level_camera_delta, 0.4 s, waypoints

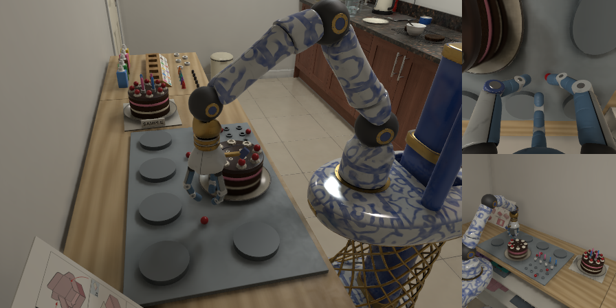R -46 559 662, 1 100 0, -29 0 -96, 32, tips 0 -24 147, 21 12 147, -21 12 147. Base. Camera 645, 1 55 84, 100 -2 0

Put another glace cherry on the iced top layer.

R491531474500500501499t500500500i500501500m500500500 B500500500
